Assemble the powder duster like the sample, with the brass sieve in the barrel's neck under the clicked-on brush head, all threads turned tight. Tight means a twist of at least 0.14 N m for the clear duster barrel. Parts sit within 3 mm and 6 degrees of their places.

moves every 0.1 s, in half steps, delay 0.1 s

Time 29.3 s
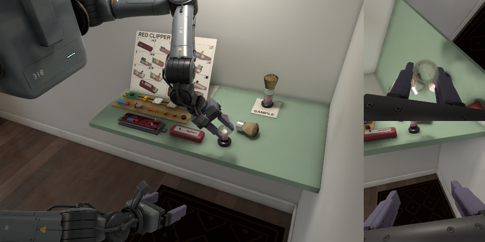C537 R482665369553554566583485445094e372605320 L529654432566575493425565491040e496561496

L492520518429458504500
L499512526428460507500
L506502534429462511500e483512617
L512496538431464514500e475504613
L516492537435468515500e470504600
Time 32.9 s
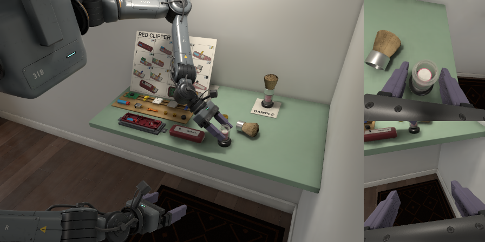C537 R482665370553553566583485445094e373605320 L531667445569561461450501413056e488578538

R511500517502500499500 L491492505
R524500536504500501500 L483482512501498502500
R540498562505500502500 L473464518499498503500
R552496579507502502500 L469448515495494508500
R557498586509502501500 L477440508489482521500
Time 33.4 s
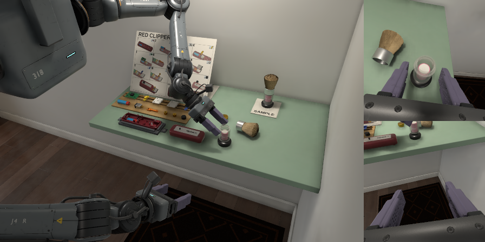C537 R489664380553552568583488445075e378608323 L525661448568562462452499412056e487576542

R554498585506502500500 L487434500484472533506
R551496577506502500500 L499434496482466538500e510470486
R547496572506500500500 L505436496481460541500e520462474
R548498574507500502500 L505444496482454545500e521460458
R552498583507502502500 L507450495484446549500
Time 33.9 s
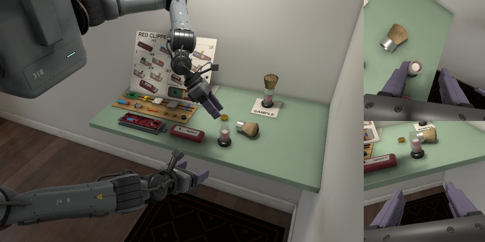C537 R504664405553547571582493443075e396616336 L524642447554579470490470405062e488566541

R554500589507502502500 L509462495484440550500
R553504587507502502500 L507478495488436549500
R549510582506500500500 L506490494491434546500
R546514579506500500500 L504496494494434543500e514458446
R540514570506502500500 L505514496497434539500e513452442
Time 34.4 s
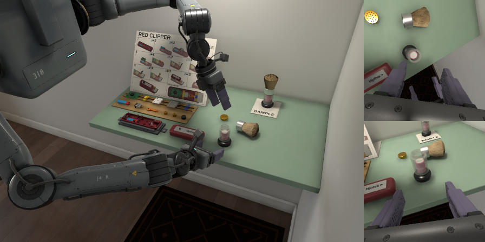C537 R518666429553542574582498443075e412618354 L525636446528595485559470425062e493559527

R537512561504502501500 L510538498500434536500e512478438
R523510541503500501500 L508564499504434535500e512508432
R511504519 L508576499507438531500e509514431
R504502505 L506570498508450523500e506506434
R500500500 L504546501507466514500e503504456
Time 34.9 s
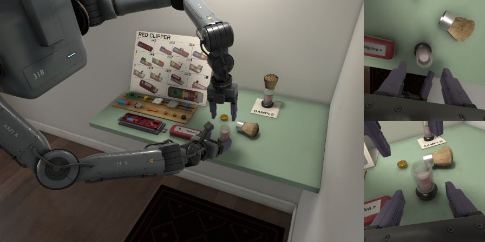C537 R524668439553541575582500442075e418618363 L528651446505600498595495468062e496558513

L504524501505482507500
hold
hold
hold
L500500500500498500500
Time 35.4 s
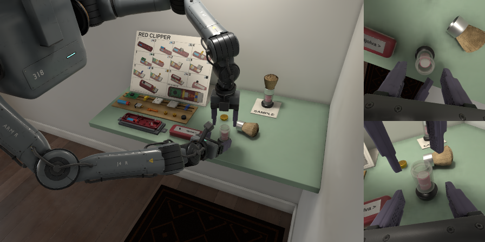C537 R523668439553541575582500442075e418618363 L528655446500600501598500480062e497559506

R504504505 L500504500500492500500
R508510510 L502510499498486501500
R516516520 L503520501498480501500
R520522527 L503528501500478500500
R521524529 L502534499500486500500
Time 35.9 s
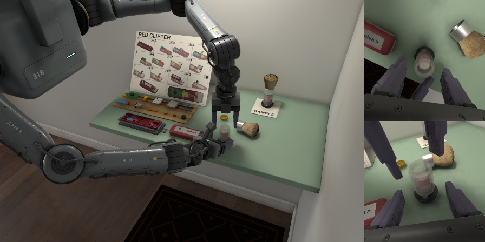C537 R527671443553541575582500442075e422617370 L529660446500600500600500494062e497562506

R517524524 L501534497
R512518517 L500526500
R509512512501502502471 L500514500499500498475
L500508500
R501500502500500500500
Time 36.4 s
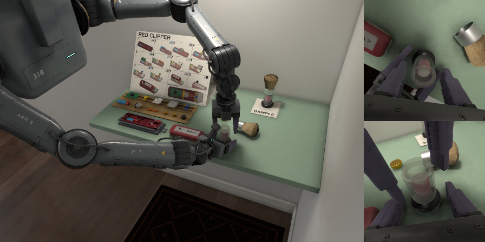C537 R530675447553541574581501442075e425616378 L529665446500600500600500496062e497566505

hold
hold
hold
R500500500
L500498500500500500496
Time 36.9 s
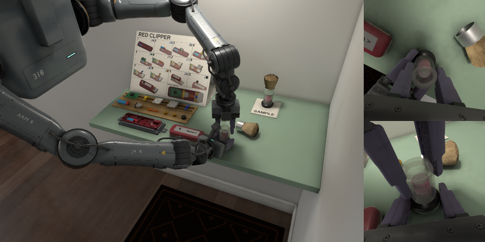C537 R530675447553541574581500442052e426615378 L529666446500600500600500496040e497566505

L500498500500508500500
L502500499500548500500
R500500500500500500490 L502500499500594500500
L502500499500612500500e502470487
L500500500500616500500
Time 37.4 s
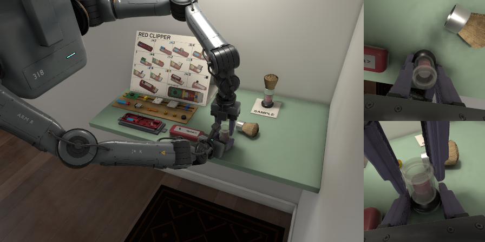C537 R530675447553541574581501442052e426615378 L529666446500600499581500441040e497562503

L500500500501616497500
L500500500501616497500
L502500499500616500500
L502500499500616500500e498488490
L502500499499616498500e500496500
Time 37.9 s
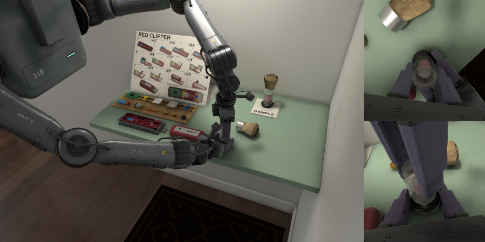C537 R530675447553541574581501442052e426615378 L529666446499600500493500400040e496557500

L502500499499614498500e500502500
L502500499499616498500e500500500
L502500499499616498500e500498500
L502500499499616498500e500498500
L502500499499608498510e499500498
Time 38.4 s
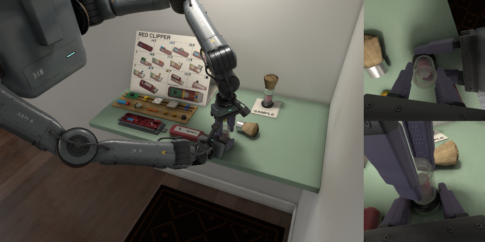C537 R530675447553541574581500442052e426615378 L529666446499600500404499473040e496556500

L502500499499566498509
L502500499499522498500
hold
L500500500499492498500e502514510
L498500501500450500500e503534520
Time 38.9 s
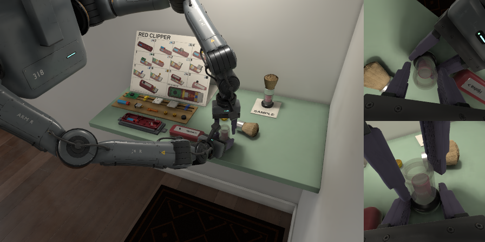C537 R530675447553541574581500442052e426615378 L529666446500600499400500500049e496557500

L501502502500406500500
L500502500500388500500
L500500500500384500500e503520508
L500500500501384502500
L500500500501384502500
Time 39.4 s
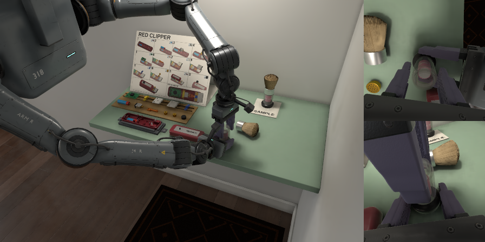C537 R530675447553541574581500442052e426615378 L529666446500600500439500421049e497564504

L500500500500384500500
L500500500500384500500e497518510
L500500500500384500500
L500500500500384500500e502508499
L500500500500384500500e500496500
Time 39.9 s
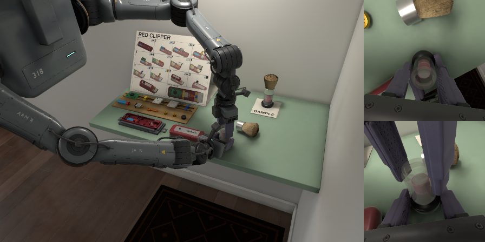C537 R530675447553541574581500442052e426615379 L529666446500600500545500411049e496570506

L499498498500386500500e501502497
R500500500 L499500498501384502500e497498499
L500502500501384502500e501498496
L502498499500384500500e500500500
L500500500500384500500e499500503
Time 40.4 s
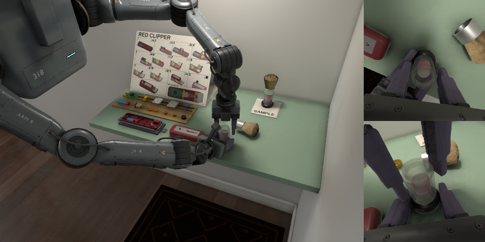C537 R530675447553541574581500442052e426615378 L529666446500600500600500501049e496570505

L500500500500384500500e500500500
L500500500500392500488e501496497
L498500501500434500500
L500500500500478500500
hold
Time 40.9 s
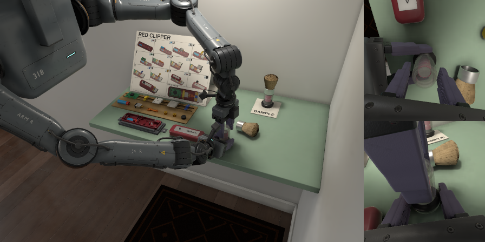C537 R530675447553541574581500442052e426615378 L529666446500600500564500576040e496570505

hold
hold
L500500500500508500497
L500500500500550500500
L500500500500594500500e502478493
L500500500500612500500
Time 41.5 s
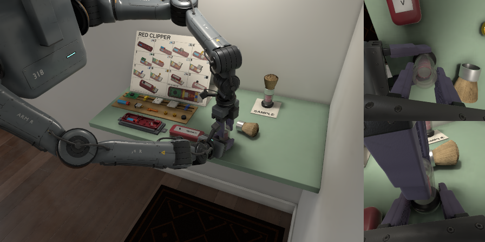C537 R530675447553541574581500442052e426615378 L529666446500600500582500557040e497567505

L500500500500616500500
L501500502500616500500e500472489
L503500501499616498500
L503500501499616498500
L502500499501616497500e499472485
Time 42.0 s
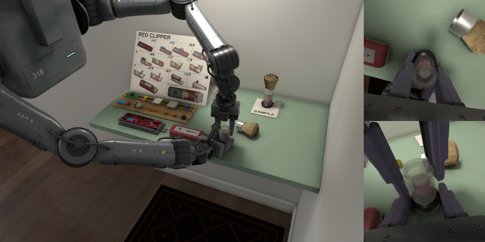C537 R530675447553541574581500442052e426615378 L529666446499600499592500461040e497562503

L502500499501616497500
L502500499499616498500e498480490
L502500499499616498500e500496500
L502500499499616498500e500500500
L502500499499616498500e500498500
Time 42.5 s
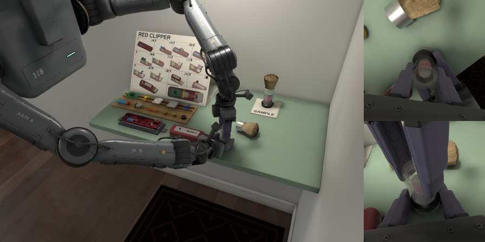C537 R530675447553541574581500442052e426615378 L528666446499600500505500400040e496557500

L502500499499616498500e500498500
L502500499497616499500e500498506
L501500497497616499500e500496500
Re499500504 L501500497499616498500e500502500
L501500497499608498500e501510508
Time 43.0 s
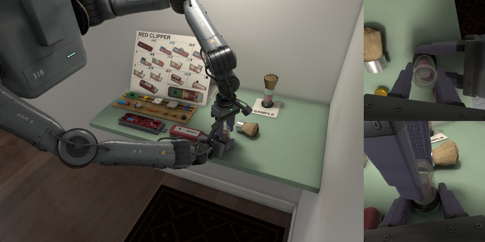C537 R530675447553541574581500442052e426615378 L528666446499600500412499452040e496556499

Re499504498 L500502500499568498500
hold
hold
hold
L500500500500500500500
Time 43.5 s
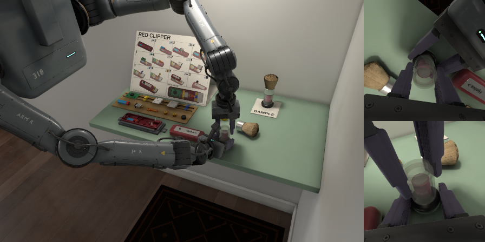C537 R530676447553541574581500442052e425615378 L529666446500600500400500502040e496557500

hold
hold
hold
L500500500500500500509
hold
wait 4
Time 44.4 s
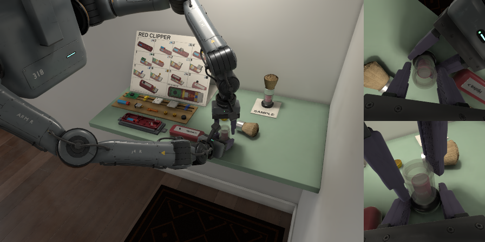C537 R530675447553541574581500442052e425615378 L529666446500600500400500502049e496557500

L500500500500496500500
L500500500499460498500e501526515
L502500499499414498500
L501502502500390500500
L502500499500384500500
